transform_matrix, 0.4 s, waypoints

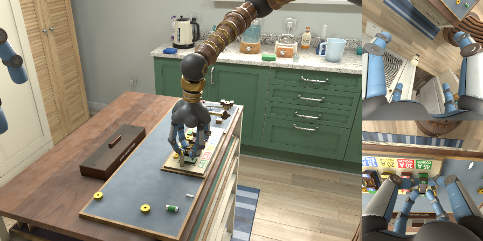R 515 -78 83, 4 4 -100, 52 85 6, 31, tips 0 -25 177, 28 3 178, 1 25 177, -26 -2 177. L 522 553 511, 0 0 -100, 0 -100 0, 195, tips 0 110 179, 110 0 179, 0 -110 179, -110 0 179. Base. Camera 92 719 664, 44 -77 -46, -87 -48 -2
right matrix: -0.852 0.522 0.045 0.515 0.524 0.851 0.042 -0.078 -0.016 0.060 -0.998 0.083; gripper: 0.031; thumb: 0.000 -0.025 0.177; index: 0.028 0.003 0.178; middle: 0.001 0.025 0.177; ring: -0.026 -0.002 0.177
left matrix: 1.000 0.000 -0.002 0.522 0.000 -1.000 0.001 0.553 -0.002 -0.001 -1.000 0.511; gripper: 0.195; thumb: 0.000 0.110 0.179; index: 0.110 0.000 0.179; middle: 0.000 -0.110 0.179; ring: -0.110 0.000 0.179
base: 0.000 0.000 0.000

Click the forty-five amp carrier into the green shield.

right matrix: -0.852 0.521 0.043 0.515 0.523 0.852 0.041 -0.078 -0.016 0.058 -0.998 0.083; gripper: 0.016; thumb: 0.001 -0.017 0.174; index: 0.016 -0.007 0.172; middle: -0.006 0.020 0.175; ring: -0.021 0.006 0.174
left matrix: 1.000 0.000 -0.002 0.522 0.000 -1.000 0.002 0.553 -0.002 -0.002 -1.000 0.510
